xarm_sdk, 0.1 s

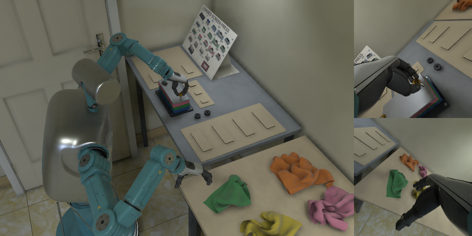R 474 -370 194, 0 0 -100, 100 0 0, 96, tips 15 -12 123, 21 106 124, 4 106 125. L 554 246 128, 0 0 -100, -98 -19 0, 13, tips 14 -33 124, 24 -61 125, 6 -61 125. Base. Camera 273 -1202 1318, 13 72 -68, 98 -20 -2
right.set_servo_cartesian([474.0, -370.4, 194.1, 180.0, 0.0, 90.0])
right.set_gripper_position(850)
right.move_thumb(15.0, -12.0, 123.1)
right.move_index(21.2, 105.6, 124.3)
right.move_middle(4.0, 106.3, 125.3)
left.set_servo_cartesian([554.3, 246.4, 127.7, -179.8, 0.2, -79.1])
left.set_gripper_position(114)
left.move_thumb(14.4, -33.3, 123.9)
left.move_index(24.2, -61.0, 125.0)
left.move_middle(5.9, -61.4, 124.8)
base.move(0.0, 0.0, 0.0)

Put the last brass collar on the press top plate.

right.set_servo_cartesian([474.0, -370.3, 194.0, 180.0, 0.0, 90.0])
left.set_servo_cartesian([554.6, 245.5, 125.7, -179.8, 0.2, -79.1])
left.set_gripper_position(0)
left.move_thumb(15.1, -44.2, 120.1)
left.move_index(23.1, -55.5, 123.2)
left.move_middle(5.8, -55.5, 122.6)
base.move(0.1, 0.1, 0.0)
